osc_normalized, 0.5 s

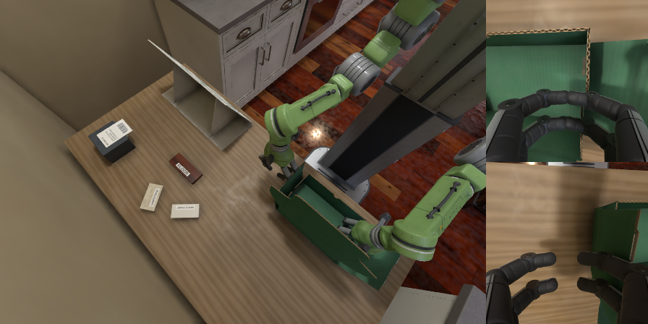R 458 -217 909, 1 17 -99, 1 99 17, 24, tips 19 -20 130, 18 20 130, -18 20 131, -18 -20 130. L 466 94 864, 1 -19 -98, 4 98 -19, 0, tips 18 5 129, 18 -4 129, -18 -6 130, -18 4 129. Base. Camera 767 -116 1625, -31 -27 -91, -69 73 2

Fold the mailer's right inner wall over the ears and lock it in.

[0.005, 0.370, -0.002, 0.000, 0.000, 0.000, 0.61, 0.000, 0.000, 0.000, 0.000, 0.006, -0.002, 0.000, 0.000, 0.000, 0.000, 0.000, 0.000, 0.000, 0.000, 0.000, 0.000, 0.000, 0.000, 1.00, 0.000, 0.000, 0.000, 0.000, 0.000, 0.000, 0.000, 0.000, 0.000, 0.000, 0.000, 0.000, 0.000, 0.000, 0.000]
